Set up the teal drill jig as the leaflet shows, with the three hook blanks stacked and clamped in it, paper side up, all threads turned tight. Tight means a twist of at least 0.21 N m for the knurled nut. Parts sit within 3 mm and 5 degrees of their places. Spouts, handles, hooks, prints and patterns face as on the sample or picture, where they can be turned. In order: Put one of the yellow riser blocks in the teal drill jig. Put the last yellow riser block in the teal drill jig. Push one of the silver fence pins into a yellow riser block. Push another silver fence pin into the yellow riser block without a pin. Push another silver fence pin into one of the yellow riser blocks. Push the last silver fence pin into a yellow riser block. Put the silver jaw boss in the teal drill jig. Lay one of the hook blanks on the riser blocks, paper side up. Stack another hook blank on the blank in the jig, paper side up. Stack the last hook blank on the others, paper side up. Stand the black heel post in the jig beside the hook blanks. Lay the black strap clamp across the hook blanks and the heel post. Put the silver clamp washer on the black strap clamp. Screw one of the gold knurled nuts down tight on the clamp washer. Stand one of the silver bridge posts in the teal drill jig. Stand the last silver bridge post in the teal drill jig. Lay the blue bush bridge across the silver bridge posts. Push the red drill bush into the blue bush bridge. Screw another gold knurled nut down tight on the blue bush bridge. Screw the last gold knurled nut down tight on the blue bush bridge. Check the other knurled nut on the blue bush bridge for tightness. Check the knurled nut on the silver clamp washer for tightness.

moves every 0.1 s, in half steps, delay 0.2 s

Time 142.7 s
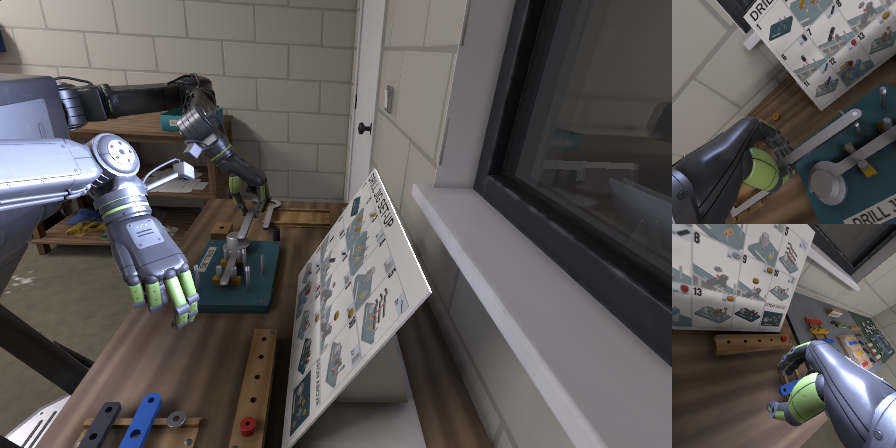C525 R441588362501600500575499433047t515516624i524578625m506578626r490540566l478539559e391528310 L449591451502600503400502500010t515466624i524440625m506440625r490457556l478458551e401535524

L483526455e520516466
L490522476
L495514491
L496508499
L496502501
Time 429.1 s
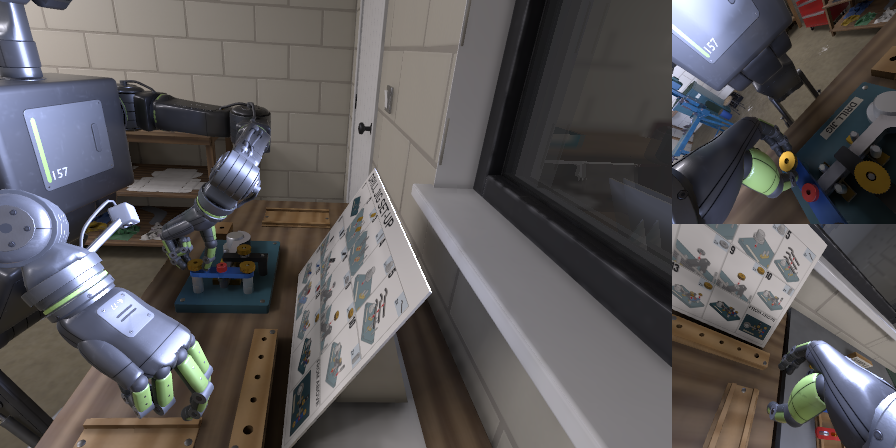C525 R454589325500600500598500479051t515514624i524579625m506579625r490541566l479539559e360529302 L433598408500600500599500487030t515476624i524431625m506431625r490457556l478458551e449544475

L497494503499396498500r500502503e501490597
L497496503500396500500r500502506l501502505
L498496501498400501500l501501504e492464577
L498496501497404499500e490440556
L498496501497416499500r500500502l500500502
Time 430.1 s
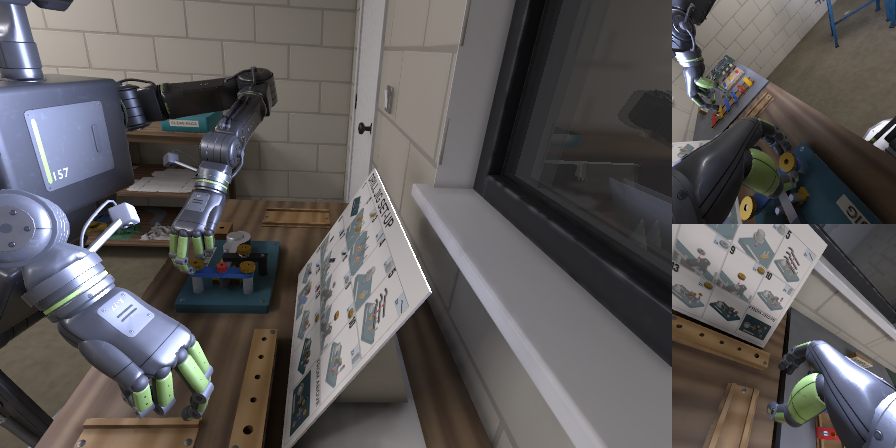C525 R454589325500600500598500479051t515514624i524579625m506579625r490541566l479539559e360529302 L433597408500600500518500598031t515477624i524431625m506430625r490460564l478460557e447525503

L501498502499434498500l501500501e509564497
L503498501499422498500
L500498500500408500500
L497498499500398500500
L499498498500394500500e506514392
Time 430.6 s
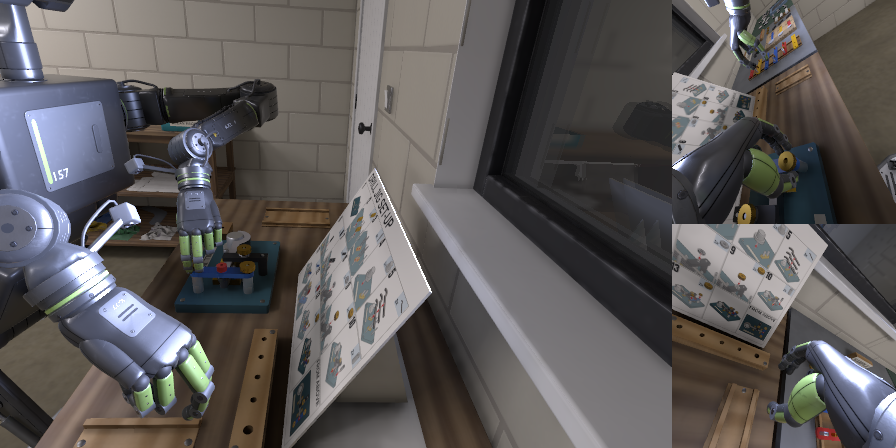C525 R455589325500600500598500479051t515514624i524579625m506579625r490541566l479539559e360530302 L433597408500600500458500591032t516477624i524431625m506430625r490460566l479460559e449535502

Re503494501 L500500500501394497500
L499500503502394499500e490502385
L497500503502394499500e480462386
L499502504502394499500e477460402
L499500504502408499500
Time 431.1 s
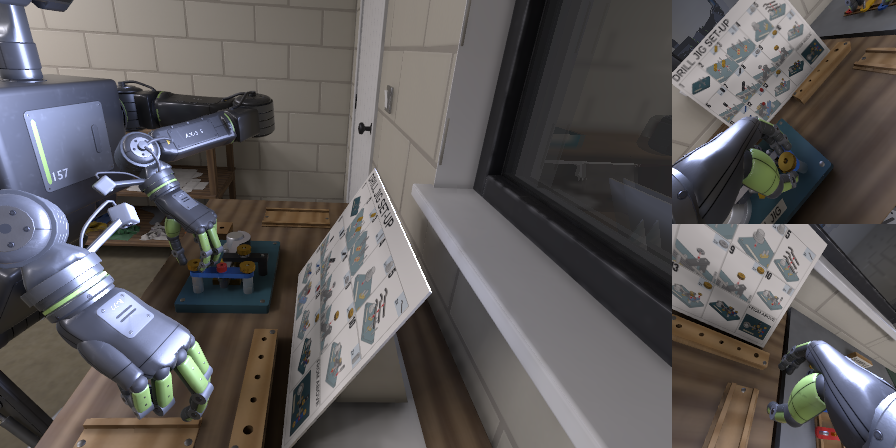C525 R454588325500600500598500479051t515514624i524579625m506579625r490541566l479539559e360529302 L433597407500600499401500517032t516477624i524431625m506430625r490460566l479460559e450539476

L499500503503430501500
L499500503503458501500
hold
hold
Lt499497500i500501500m500502500
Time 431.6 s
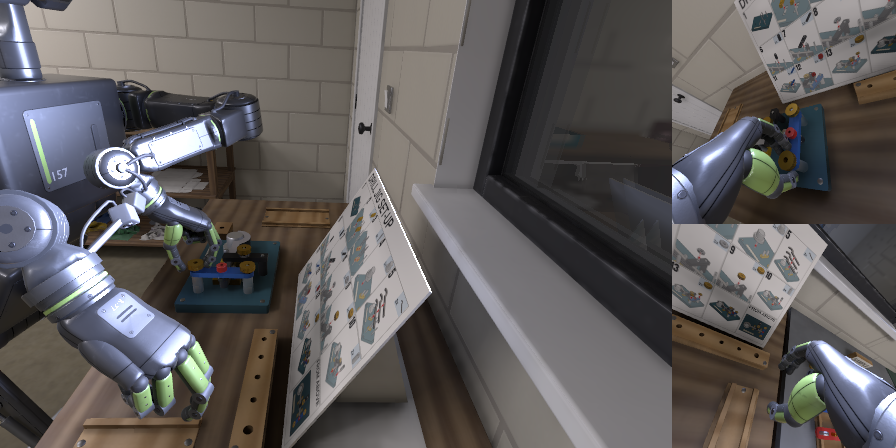C525 R454589325500600500598500479051t515514624i524579625m506579625r490541566l479539559e360529302 L433598408500600500415500447032t516477624i524431625m506430625r490460566l479460559e446537460

Lt499495500i500504500m500505500
Lt500495500m500505500
Lt500499500i499500500m500501500
Lt501495499i499501500m500502499r500500499
Lt501488497i499505499m500505498r500500497l500500497
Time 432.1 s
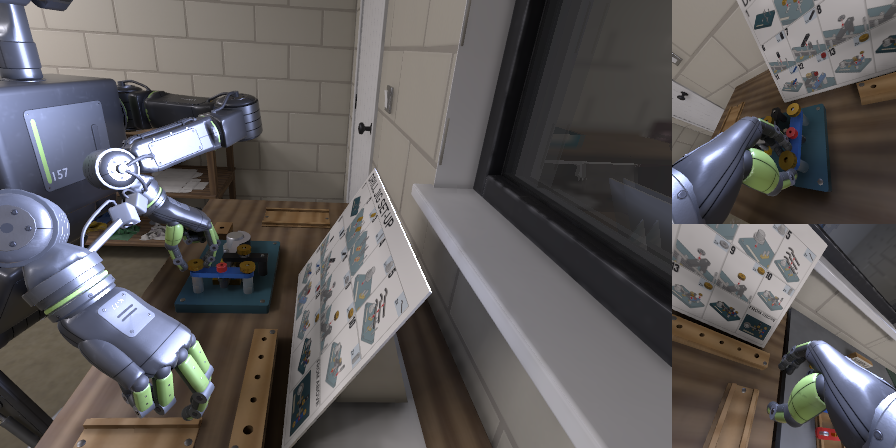C525 R454589325500600500598500479051t515514624i524579625m506579625r490541566l479539559e360529302 L433598408500600500416500446026t515473625i524432625m506432626r490460566l479460559e446537460

Lt502484495i499508498m500507497
L499500503500514500500m500508497r500500497
L499498503500538500500t502485496i499509498m499509497r500500497l501499498
L499498503497566499500t501485496l501499498e507452533
L499498503498590501500r500500497l500499498e507434551
L499498503500602500500l500500498e512462574
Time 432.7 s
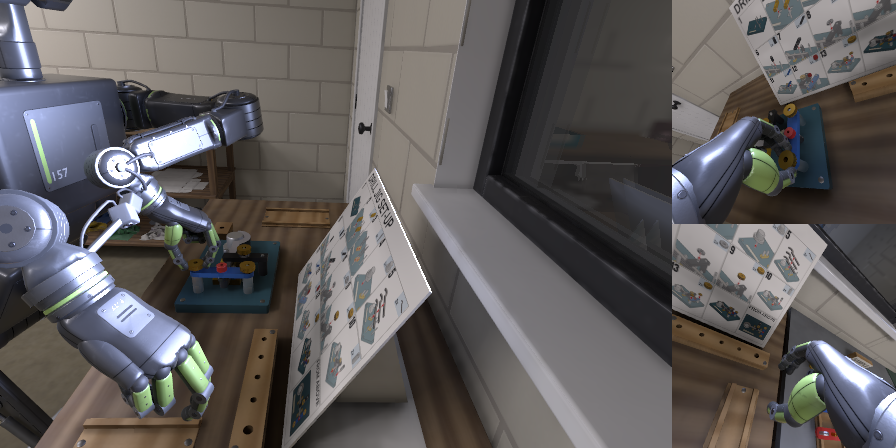C525 R454589325500600500598500479051t515514624i524579625m506579625r490541566l479539559e360529302 L432598408500600501409500458022t516471624i524433625m506434625r490460562l479460556e446536462

L498498501500606500500r500499497l500500498
L498498501498608501500
L496498501498608501500t500484495i499507498r500499498l500499498
L496498501498604501500e496490599
L496498501498600501500
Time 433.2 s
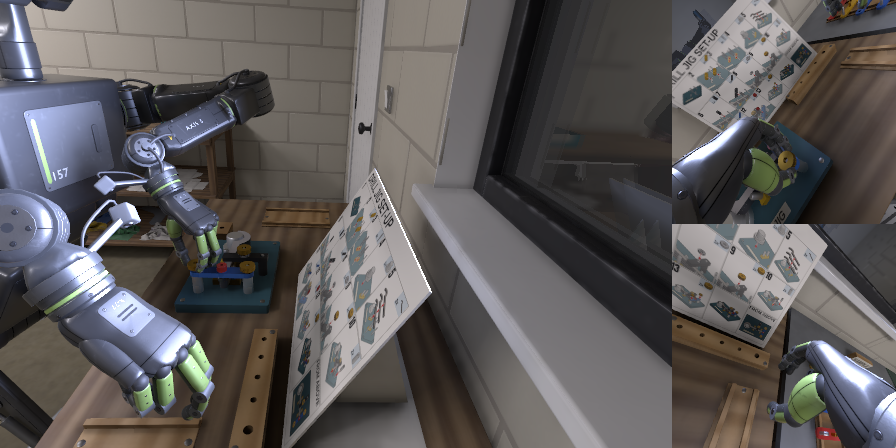C525 R455589325500600500598500479051t515514624i524579625m506579625r490541566l479539559e360529302 L433598408500600500416500555022t515471624i524434625m505434625r490459558l479459552e449527488

L496498501498590501500r499499499
L496498501498570501500e488468525
L496498501498556501500
L496498499500554500500
L496498499500552500500e498488494
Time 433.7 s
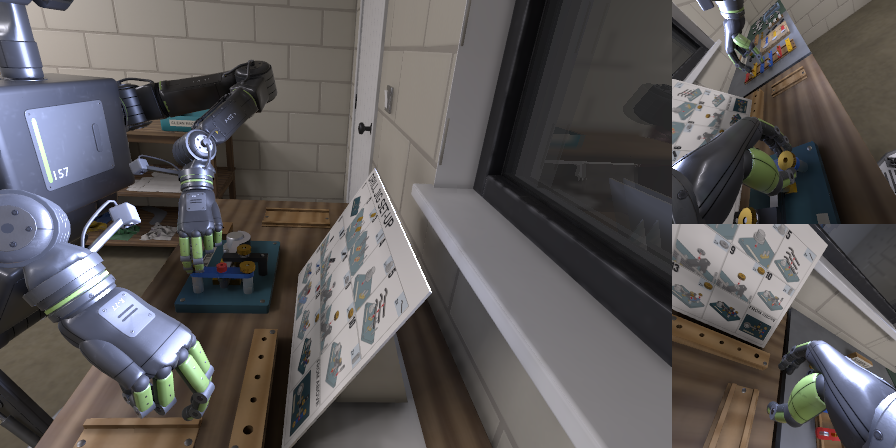C525 R454589325500600500598500479051t515514624i524579625m506579625r490541566l479539559e360529302 L433598408500600500480500598022t515471624i524434625m505434625r490458556l478458551e446519501

L497498499498550501500e509538508
L497498499498550501500e515572520
L496498501498550501500e515590512
L496500501500554500500t500483495m501506498r500499499e512588504
L496500501500568500500
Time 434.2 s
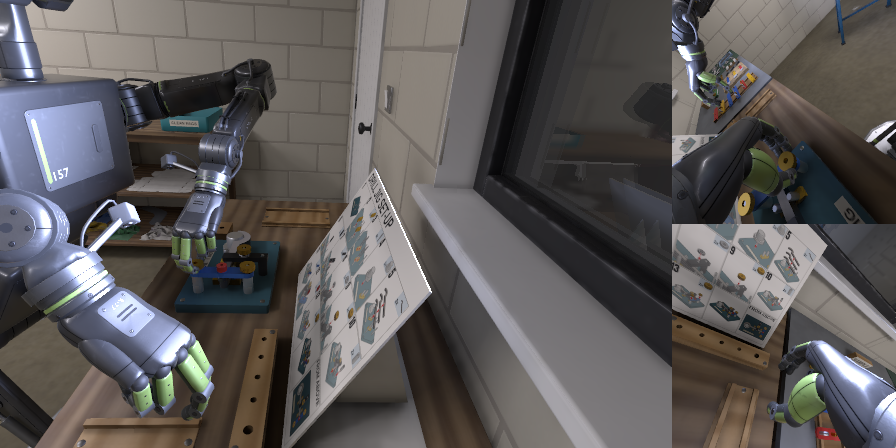C525 R454589325500600500598500479051t515514624i524579625m506579625r490541566l479539559e360529302 L433598408500600500522500597022t515472624i524435625m505435625r490458556l478458551e447524502

L496500501500584500500
L496500501500596500500
L496500501500604500500e507530415
L496500501500608500500
L496500501502608499500
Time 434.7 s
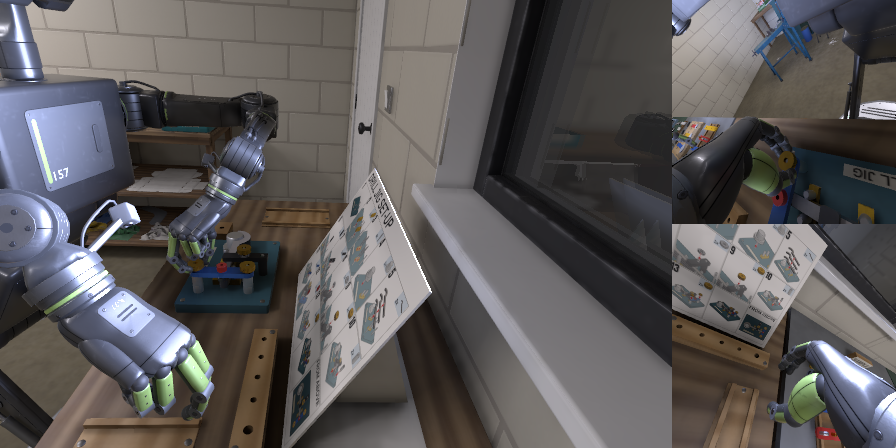C525 R454589325500600500598500479051t515514624i524579625m506579625r490541566l479539559e360529302 L433598408500600500584500555022t515472624i524435625m506435625r490457556l478458551e450543490

L496500501503594501500e492500408
L494500502503572501500
L494498502502544499500
hold
L495500504
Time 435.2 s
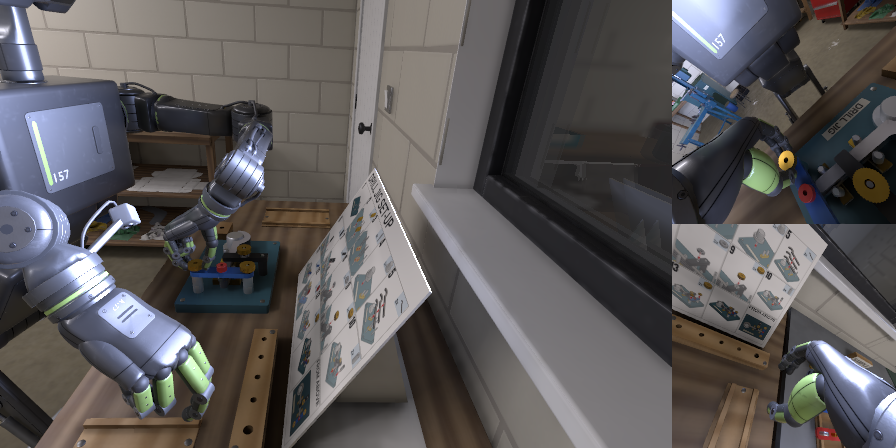C525 R454589325500600500598500479051t515514624i524579625m506579625r490541566l479539559e360529302 L433598408499600500597501477022t515472624i524435625m506435625r490457556l478458551e449543471

Lt498483495
Lt498485496i499505499m500505499
Lt499493498i500502499m500502499
Lt500501500i500499500m500499500
L495500504500498500500t500503500i500497500m500497500
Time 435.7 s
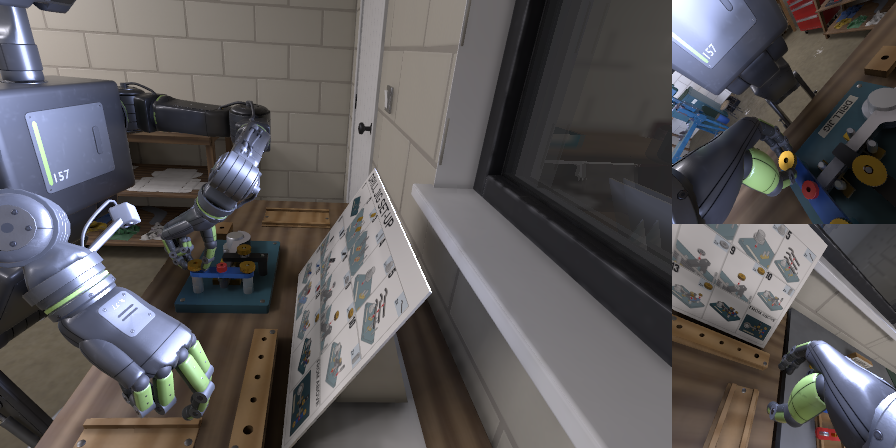C525 R454589325500600500598500479051t515514624i524579625m506579625r490541566l479539559e360529302 L433598408500600500596500474022t515472624i524435625m506435625r490457556l478458551e449543471

L497500503500494500500t500503500i500497500m500497500
L499498503502480499500i500498500
L499496504502462499500
L498496505500436500500e507498559
L498496505499410498500
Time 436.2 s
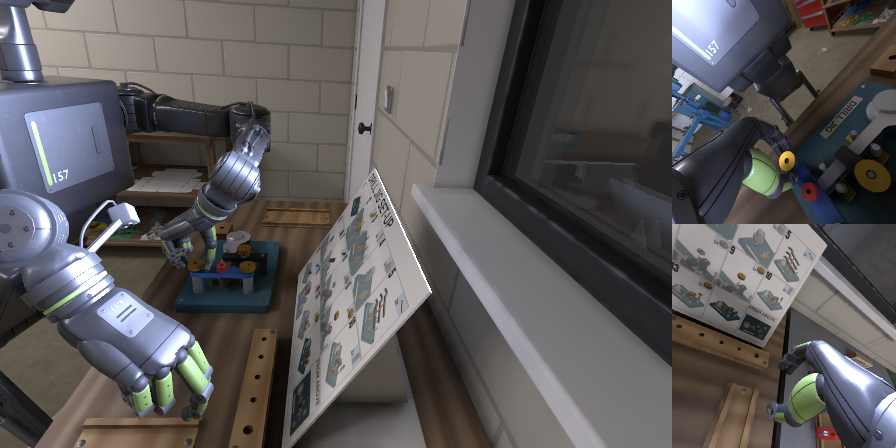C525 R454589325500600500598500479051t515514624i524579625m506579625r490541566l479539559e360529302 L433598407499600500598501481029t515476624i524431625m506432625r490457556l478458551e449544472

L499496504499398498500
L499496503500394500500e498482594
L498496501498398501500m500499500r500502503l500501501
L496496501498404501500i500499500r500502506l501502505e490448565
L496496501498412501500m500499500r500501505l500501504
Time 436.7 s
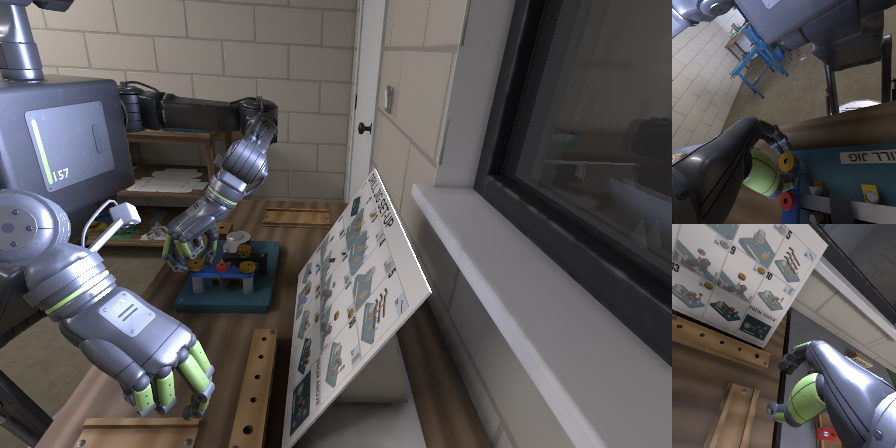C525 R454589325500600500598500479051t515514624i524579625m506579625r490541566l479539559e360529302 L433598408500600501582499557030t515476624i524431625m506432625r490457556l478458551e450542493

L499496503498426501500r500500503l500501502e489430523
L499496503500438500500r500500502l500500502
L496496501500442500500r500500502e492456496
L494498502501440502500r500500502e499502504
L497498503500438500500r500500502l500500502e506544511
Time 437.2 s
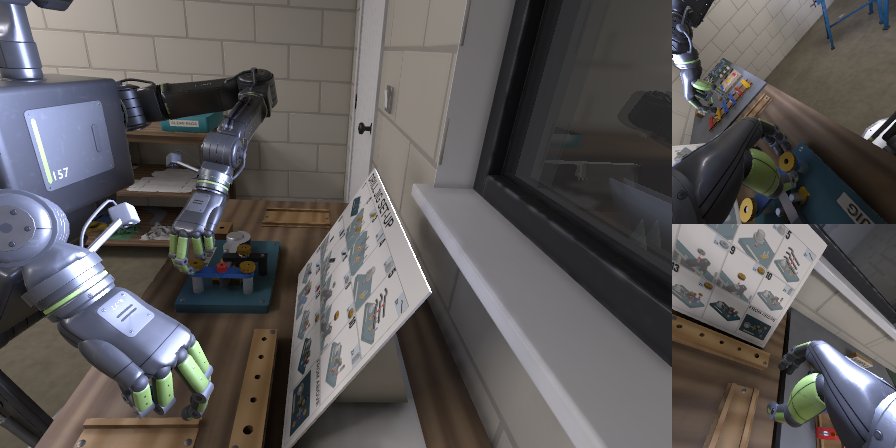C525 R454589325500600500598500479051t515514624i524579625m506579625r490541566l479539559e360529302 L433597408500600500521500598031t515476624i524430625m506430625r490459562l478460556e447525503

L501498502500436500500r500500502e510572503
L500498500500426500500r500500502e512570485
L500498500499410498500l501500501
L499498498499400498500
L499496498499396498500e510514399
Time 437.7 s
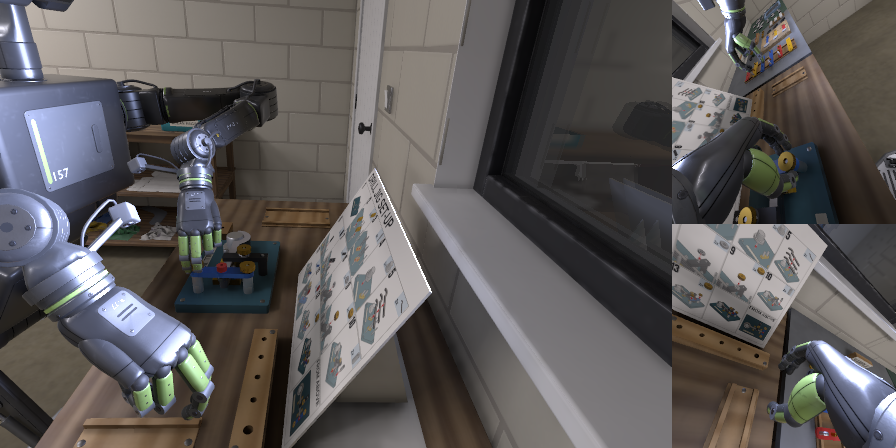C525 R455589325500600500598500479051t515514624i524579625m506579625r490541566l479539559e360529302 L433597408499600501462499593031t515476624i524430625m506430625r490459565l478460558e449535503

Re503490501 L498500501500394500500l500501501e502498387
Re504502501 L499500503502394499500e492492384
L499504504504394501500e485468387
L499500503502392499500e477446394
L499500503502402499500
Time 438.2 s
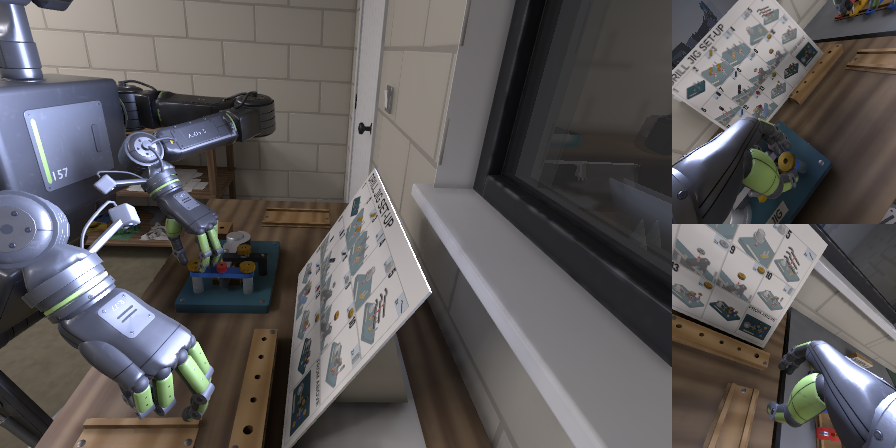C525 R454589325500600500598500479051t515514624i524579625m506579625r490541566l479539559e360529302 L433598408500600499403500522031t515476624i524430625m506430625r490459566l479461560e450539478

L499500503502424499500
L499502504502450499500
hold
L497498503500494500500
hold
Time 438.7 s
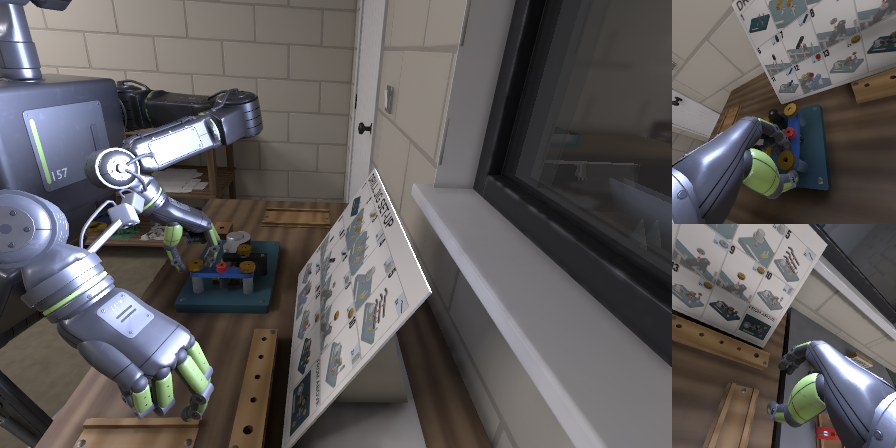C525 R454589325500600500598500479051t515514624i524579625m506579625r490541566l479539559e360529302 L433598408500600500416500446031t515476624i524430625m506430625r490459566l478461560e446537460

hold
Lt500496500i499504500m500504500
hold
Lt500496500m500504500
Lt500499500i499500500m500501500
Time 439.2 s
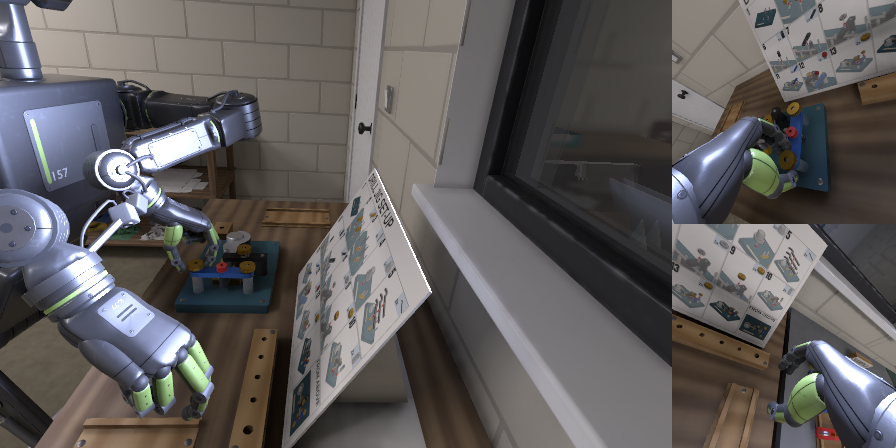C525 R454589325500600500598500479051t515514624i524579625m506579625r490541566l479539559e360529302 L432598408500600500416500446027t516474624i524432625m506432625r490459566l478461560e445537460

Lt500493498i500503499m500503498r500500499l501499498
Lt501486496i500506498m500506497r500500497
L498498501500510500500t501485495i499508498m500508497l501500497
L499498503500532500500t501485496r500500497l501500497
L499498503500558500500r500500497e512504534
L499498503498584501500r500500497l500500498
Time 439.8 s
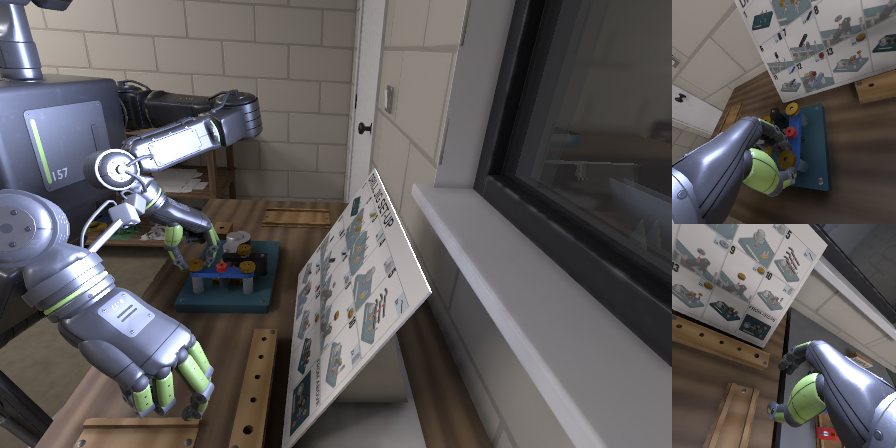C525 R454589325500600500598500479051t515514624i524579625m506579625r490541566l479539559e360529302 L432598408500600500413500451023t516471623i524433625m506433625r490460563l479461557e446536460

L498498501498600501500r500500497l500500498
L498498501500606500500
L498498501500606500500t501486496r500499497l500499498
L496498501498608501500e504482611
L496498501498606501500
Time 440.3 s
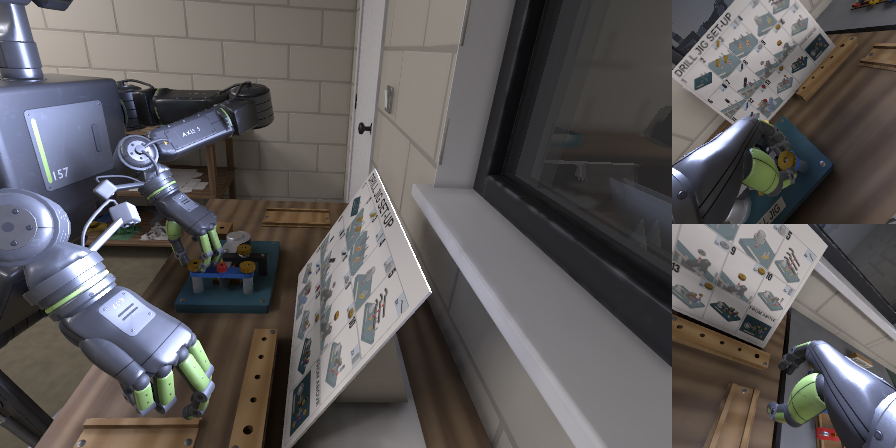C525 R454589325500600500598500479051t515514624i524579625m506579625r490541566l479539559e360529302 L433598408500600501405500532023t515471624i523434625m506433625r490460559l479460554e449533476

L496498501498602501500r500499499l500499499
L494498502498594501500e487476561
L494498502498578501500
L494498500498566501500r499499499l500499499
L496498499498562501500
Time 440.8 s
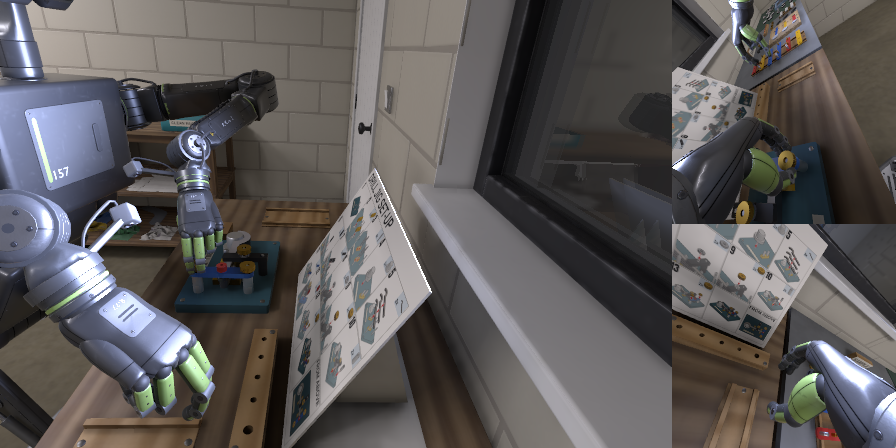C525 R455589325500600500598500479051t515514624i524579625m506579625r490541566l479539559e360529302 L433598408500600501468500595023t515471624i523434625m506433625r490458557l478459552e448528500

L496498501498558501500e497492499
L496498499500556500500e506534504
L496498499500556500500e510568505
L496498501500558500500
L496498501500570500500
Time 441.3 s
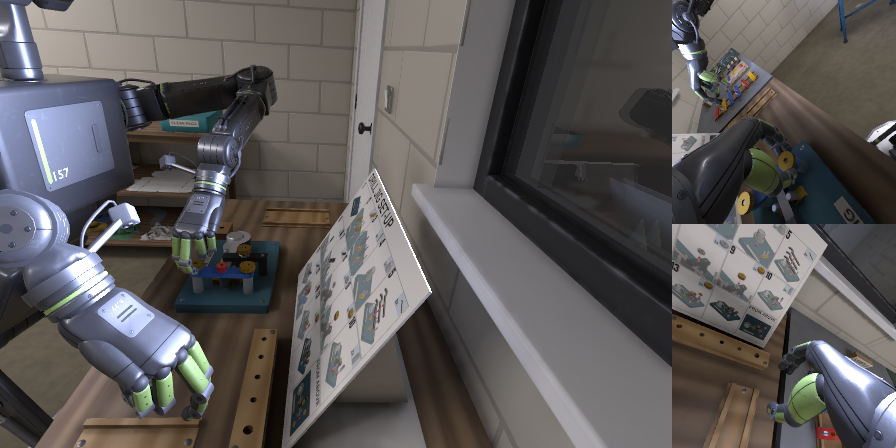C525 R454589325500600500598500479051t515514624i524579625m506579625r490541566l479539559e360529302 L433598408500600500526500596023t515472624i523435625m506434625r490457556l478458551e448529503

L496500501501582502500
L496500501501592502500
L496500501500600500500e507534422
L494500502500606500500
L496500501500610500500e498510395
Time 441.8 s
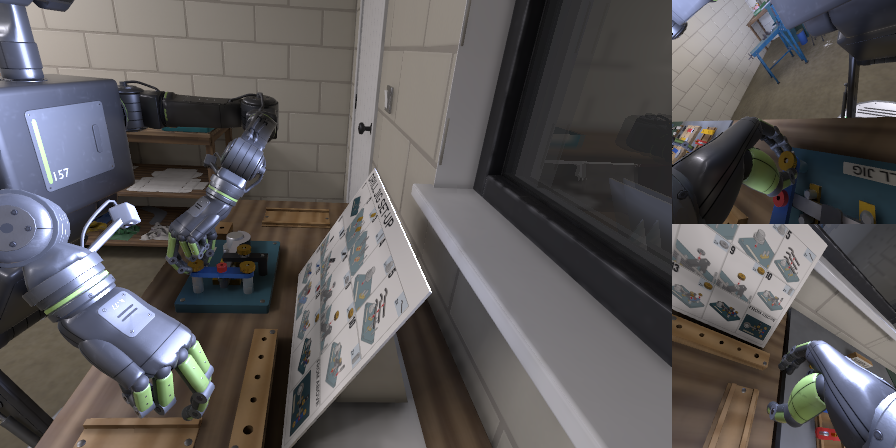C525 R454589325500600500598500479051t515514624i524579625m506579625r490541566l479539559e360529302 L433598408500600500581500559023t516472624i523435625m506434624r490457556l478458551e450541496

L496500501500600500500
L495498504502578499500
L495498504502552499500
Lt499484495m500505498
hold
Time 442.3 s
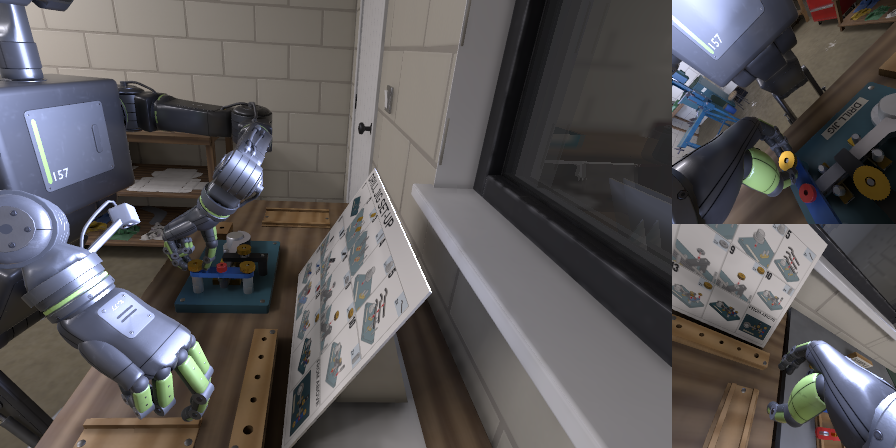C525 R454589325500600500598500479051t515514624i524579625m506579625r490541566l479539559e360529302 L433598408499600500598501479023t517473624i523435625m506435624r490457556l478458551e449544474

hold
hold
Lt500491497i500503499m500503499
Lt500499500i500501500m500501500
L497498503501498497500t500502500i500498500m500498500
L497498503501492497500t500502500i500497500m500497500e501496502
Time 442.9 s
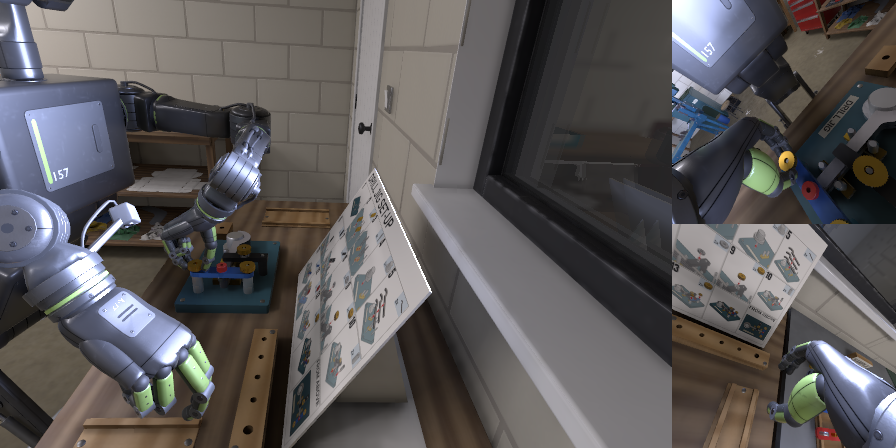C525 R454589325500600500598500479051t515514624i524579625m506579625r490541566l479539559e360529302 L433598408499600500597501474024t516473624i523435625m506435624r490457556l478458551e449544471

L499498503500474500500
L499498504500454500500i500499500e507496538
L499498504500428500500t500499500
L499496504499406498500
L499496503500394500500e502490592
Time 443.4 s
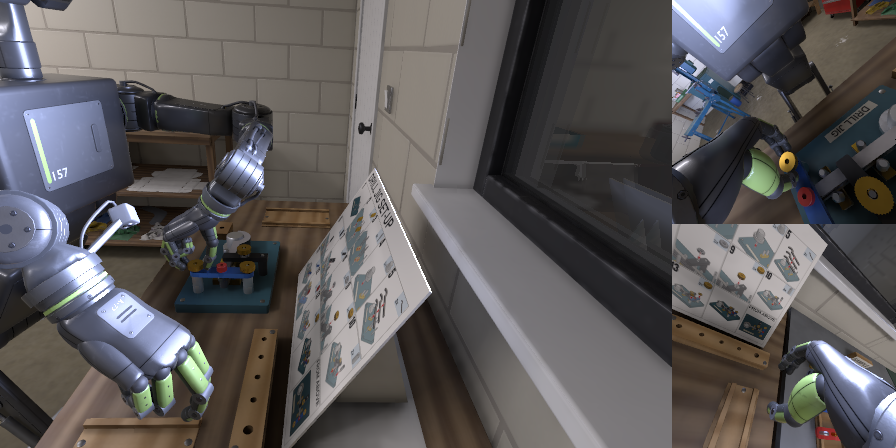C525 R454589325500600500598500479051t515514624i524579625m506579625r490541566l479539559e360529302 L433598408500600500600500499029t516476624i523432625m506432625r490457556l478458551e449544476

L497496503500394500500
L499496503497400499500e492466577
L496496501497406499500e490440556
L498494501498418501500t499500500i500499500m500499500r500502503l500500502
L498494501498432501500t499501500r500502506l501502505e489436512
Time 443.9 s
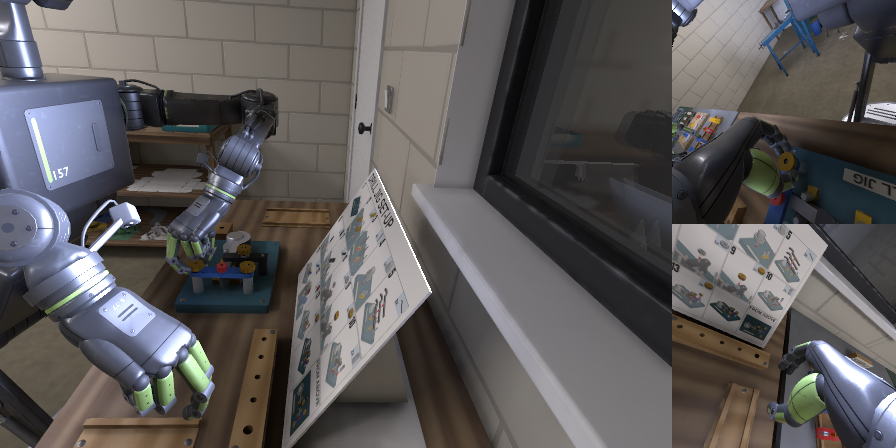C525 R454589325500600500598500479051t515514624i524579625m506579625r490541566l479539559e360529302 L433598408500600500560500580029t516476624i523432625m506432625r490457556l478458551e450539498

L498496501498440501500
L497498503501442502500r500500504l500500503e492460496
L495500504501442502500l500500502e501510502
L496500501500440500500i500499500m500499500r500500502e508548510
L498496501500436500500r500500502l500500501e511572501
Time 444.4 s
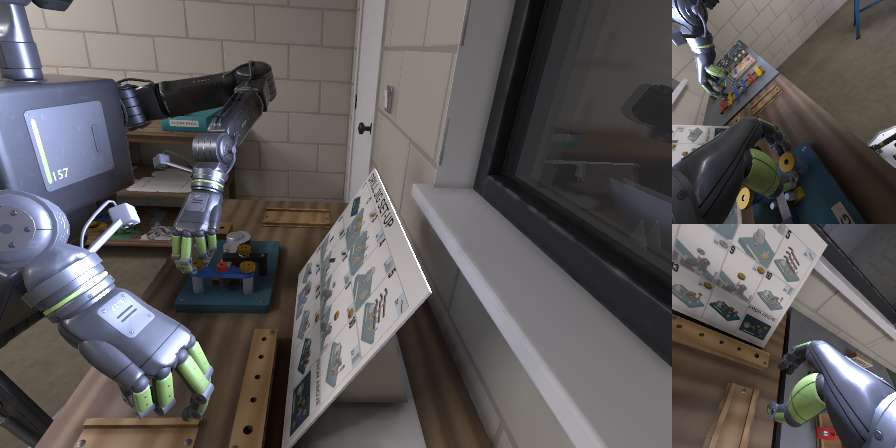C525 R454589325500600500598500479051t515514624i524579625m506579625r490541566l479539559e360529302 L432598408500600501497499600030t515476624i523431625m506431625r490459563l478459556e447525503

L501498502500426500500i500499501m500499501r500500502l500500501
L503496501499410498500r500500502
L500500500499400498500
L497498499500396500500l501501501e508516400
L498500501502394499500e501504386
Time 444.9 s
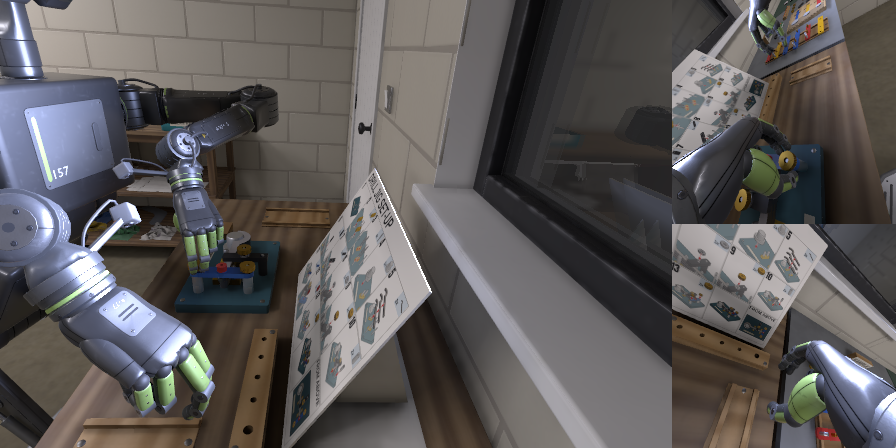C525 R454589325500600500598500479051t515514624i524579625m506579625r490541566l479539559e360528302 L433597408500600500430500571032t515476624i523430626m506430626r490460566l478460558e450538495

L498500501502394499500e491496381
L499500503502392499500l500501501e485476389
L501500504502394499500e480490403
L499500504504406499500
L497502503503426501500e485514448
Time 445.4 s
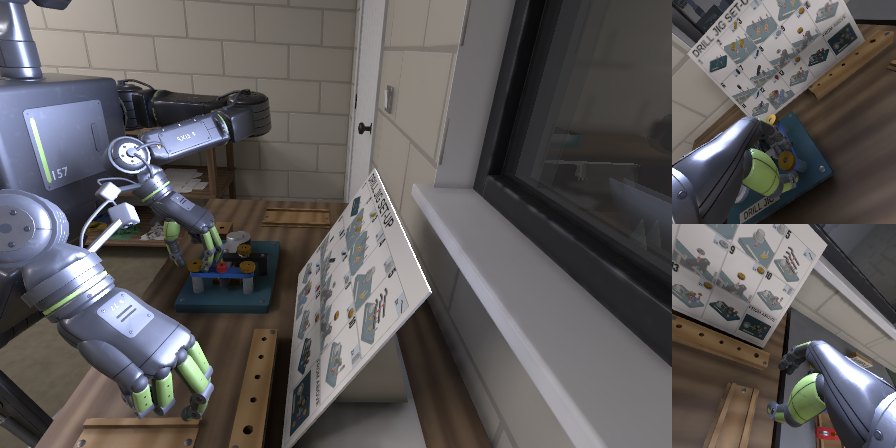C525 R454588325500600500598500479051t515514624i524579625m506579625r490541566l479539559e360529302 L433597408500600499400500491032t515476624i523430626m506430626r490460566l478461559e449537472

L499498503500452500500
Le494492483
L497500503500496500500
hold
hold
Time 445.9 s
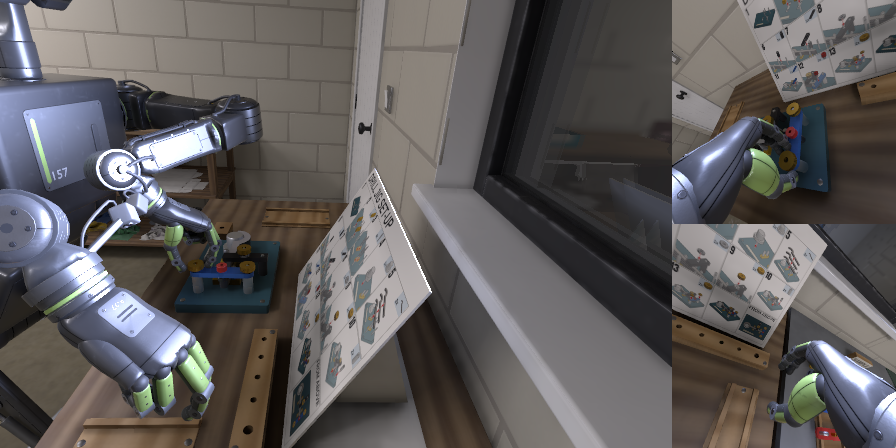C525 R454589325500600500598500479051t515514624i524579625m506579625r490541566l479539559e360529302 L433598408500600500416500446032t515476624i523430626m506430626r490460566l478461560e446539460

Lt500496501i500506500m500506500
Lt500496501
Lt500495500i500503500m500505500
L498498501500500500500t500497499i500503499m500502499
L498498501500512500500t500493498i500505498m500503498r500500498l501499498
L498498501500532500500t501490497i499507498m500505497r500500497
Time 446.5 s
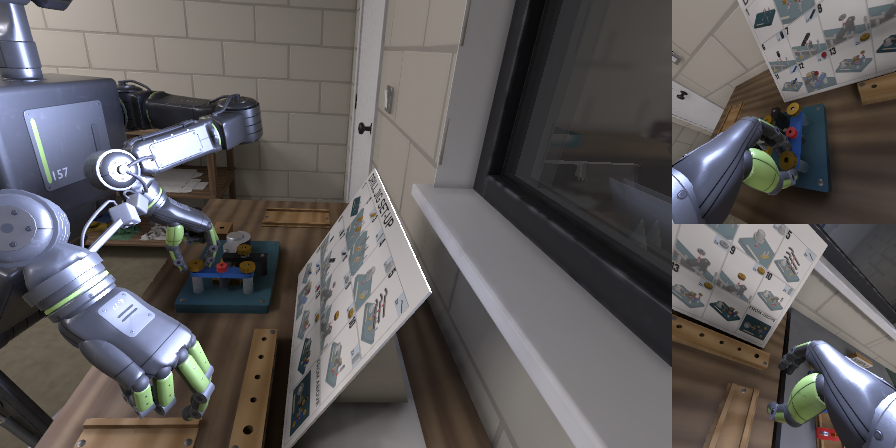C525 R454589325500600500598500479051t515514624i524579625m506579625r490541566l479539559e360529302 L433598408500600500416500446025t515474625i524433626m506434626r490460566l478461560e446539460

L498498501500560500500t501488496i499507498m500507497l501499497e508452529
L499498503498586501500t501486496i499508498m500508497r500500497e508434548
L497496503498602501500t501486496r500500497l500500498
L496496501498606501500i499508498r500500497l500500498
L496498501500608500500r500500497l500500498
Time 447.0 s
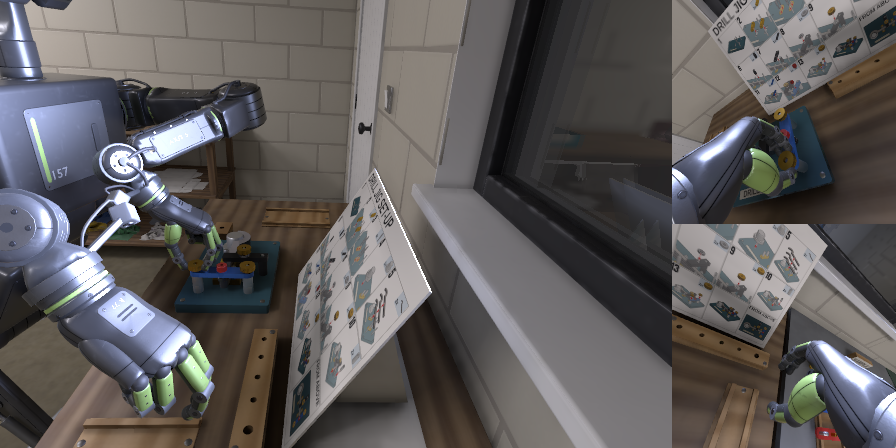C525 R454589325500600500598500479051t515514624i524579625m506579625r490541566l479539559e360529302 L433598408500600500400500495022t516471624i524434625m506434625r490460562l479460556e448528471

L496498501500608500500l500499498
L496496501498606501500r500499497l500499498
L494498502498600501500e491486585
L494498502498590501500t501485496r500499498l500499498
L494498500498574501500
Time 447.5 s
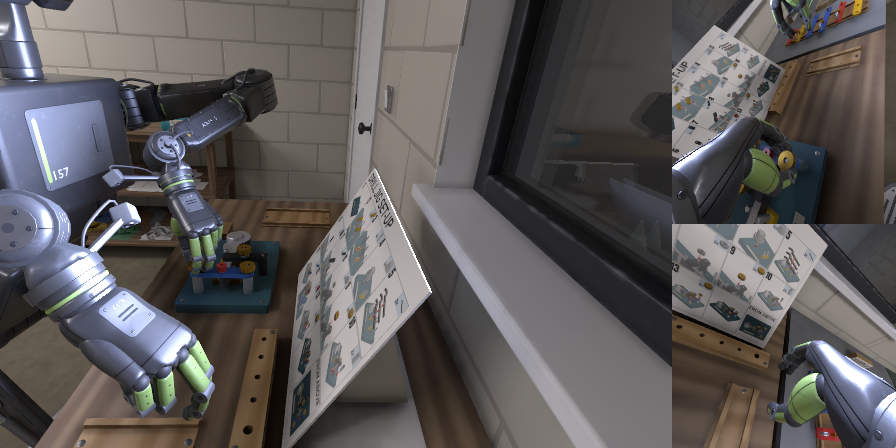C525 R455589325500600500598500479051t515514624i524579625m506579625r490541566l479539559e360529302 L433598408500600501433500574022t515472624i524435625m506434625r490459559l478459553e449526493

L494498500499560503500
L494498502499556503500t502485496r500499499
L496498501498554501500e494478496
L496498499500550500500e506524504
L496498499500550500500e514568516
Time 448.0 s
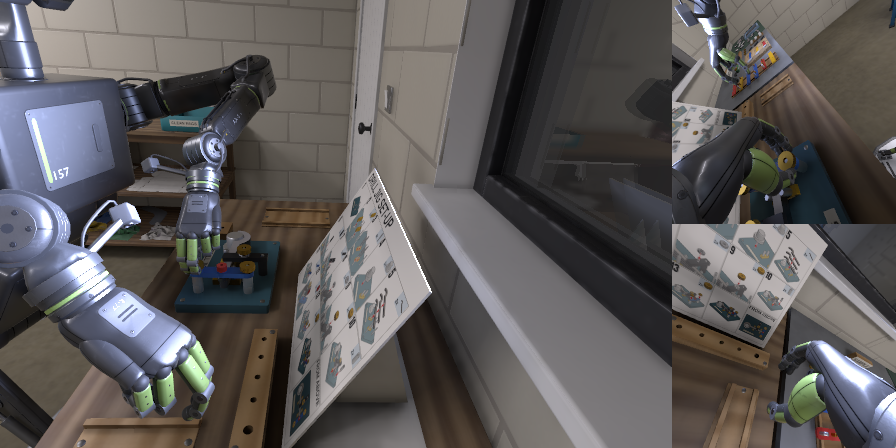C525 R455589325500600500598500479051t515514624i524579625m506579625r490541566l479539559e360529302 L433598408500600500499500600022t515472624i524435625m506434625r490458556l478458551e446518500

L496498501500550500500t502486496i499506498m500506498r500499500e515588512
L496498501500552500500e511588502
L496498501501566502500t501486496m500505498
L494498502501582502500
L494500502500594500500
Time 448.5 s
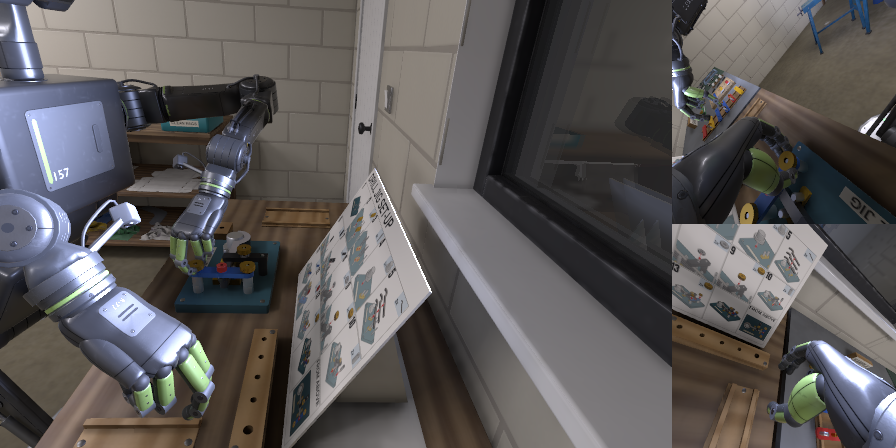C525 R455589325500600500598500479051t515514624i524579625m506579625r490541566l479539559e360529302 L433598408501600500540500592022t516472624i524435625m506435625r490457556l478458551e448533502

L494500502500602500500t500485495e507526415
L496498501500608500500t500484495
L496498501500610500500m500505498
L497498503500594500500i498507498e493504410
L497498503502572499500
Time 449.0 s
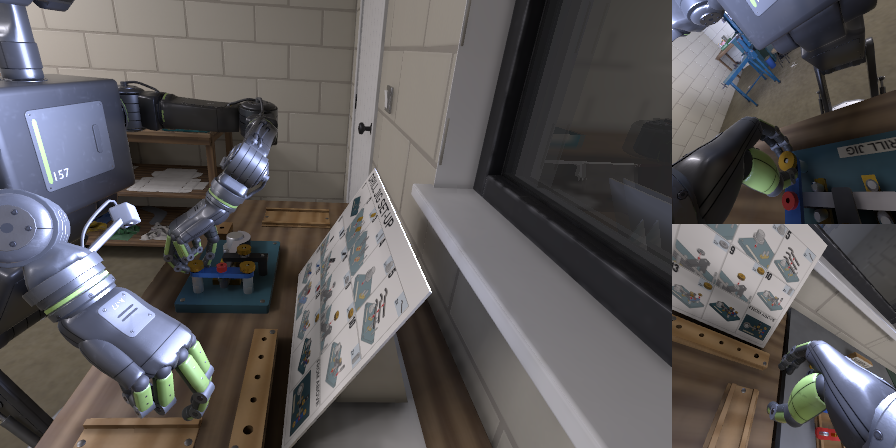C525 R455589325500600500598500479051t515514624i524579625m506579625r490541566l479539559e360529302 L433598408500600500596500529022t517472624i524435625m506435625r490457556l478458551e450544485

L497498503502546499500
L497498503502520499500
hold
hold
Lt499485496
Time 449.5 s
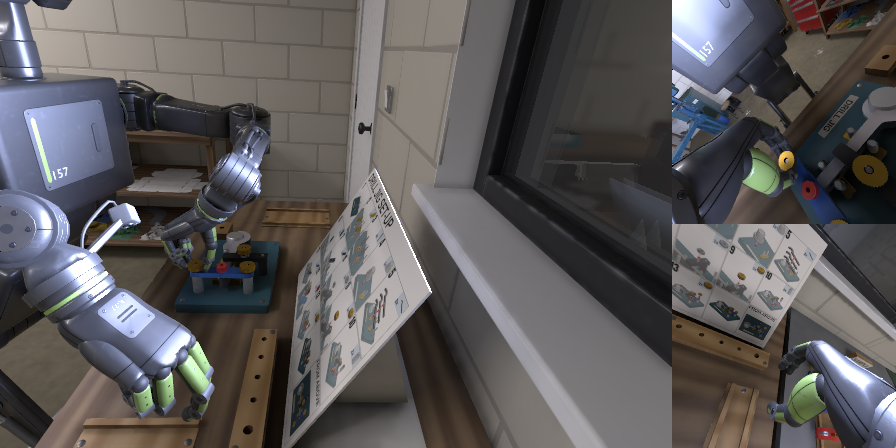C525 R454589325500600500598500479051t515514624i524579625m506579625r490541566l479539559e360529302 L433598408499600500596501473022t517472624i523435625m506435625r490457556l478458551e449544471

L497498503501498497500t499493498i500503499m500502499
L497498503499496498500t500501500i500499500m500499500
Lt500502500i500498500m500497500
L497498503502492499500t500502500i500497500m500497500
L499498503502474499500i500498500e503494516
L499498503500454500500
